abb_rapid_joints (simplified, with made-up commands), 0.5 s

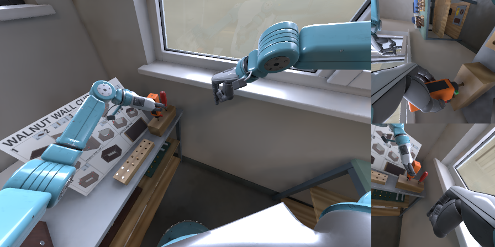R joints 139 63 -122 128 78 -59 54, 468 -232 1052, 0 0 -100, 97 26 0, 0, tips 21 44 80, 17 47 124, 6 43 74. L joints 64 9 -37 66 77 -68 -105, 635 -4 943, 61 -35 -71, 48 88 -1, 46, tips 15 -16 124, 21 -77 125, 4 -76 125. Torso joints 278. Base. Head -16 48. Camera 155 -22 1332, 64 -18 -74, -27 -96 0
T_ROB_R: MoveAbsJ [139.4,62.7,-122.0,127.8,77.7,-58.8,54.1], v10, fine, tool0;
T_ROB_R: g_MoveTo 0.0;
T_ROB_R: Set_thumb [21.0,44.4,80.0];
T_ROB_R: Set_index [17.4,47.0,124.3];
T_ROB_R: Set_middle [6.1,43.4,74.3];
T_ROB_L: MoveAbsJ [63.7,9.4,-37.2,66.1,76.6,-68.3,-104.9], v10, fine, tool0;
T_ROB_L: g_MoveTo 45.5;
T_ROB_L: Set_thumb [15.3,-16.1,124.1];
T_ROB_L: Set_index [20.7,-76.7,125.4];
T_ROB_L: Set_middle [4.2,-76.4,125.2];
Set_torso [278.4];
Set_base [0.0,0.0,0.0];
Set_head [-16.0,47.9];

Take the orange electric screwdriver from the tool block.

T_ROB_R: Set_thumb [21.0,44.5,79.8];
T_ROB_R: Set_index [17.2,47.9,124.9];
T_ROB_R: Set_middle [6.1,43.4,74.2];
T_ROB_L: MoveAbsJ [63.9,9.2,-37.2,65.8,76.7,-68.3,-105.1], v10, fine, tool0;
T_ROB_L: g_MoveTo 20.8;
T_ROB_L: Set_thumb [19.3,-62.9,107.2];
T_ROB_L: Set_index [19.7,-43.6,115.6];
T_ROB_L: Set_middle [4.2,-58.0,120.4];
Set_base [-0.1,0.1,0.0];
Set_head [-16.1,47.8];
